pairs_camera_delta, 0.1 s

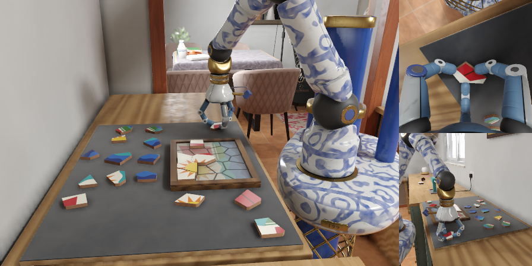R 66 -23 1108, 1 93 38, -70 28 -65, 37, tips 0 -27 132, 23 13 132, -23 13 132. Base. Camera 407, 0 -93 -37

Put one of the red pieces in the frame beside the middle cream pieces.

position x=+0 y=-8 z=-3 grip=-15 thumb thumb_x=+0 thumb_y=+5 thumb_z=-2 index index_x=-8 index_y=-4 index_z=-3 middle middle_x=+8 middle_y=-4 middle_z=-4
